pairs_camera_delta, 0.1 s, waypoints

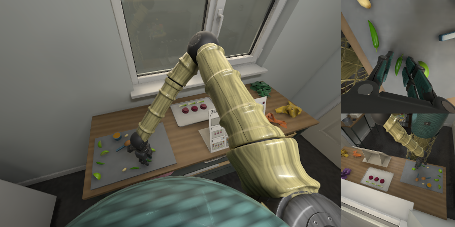R -151 284 803, 1 68 74, 31 -70 64, 34. Base. Head -15 48. Camera 817, 0 -67 -74

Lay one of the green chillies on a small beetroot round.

position x=+0 y=+3 z=+4 rotation rx=+0.1 ry=+0.0 rz=+0.0 | base forward=+0 left=+0 turn_left=+0.0 | head pan=+0.5 tilt=-0.1
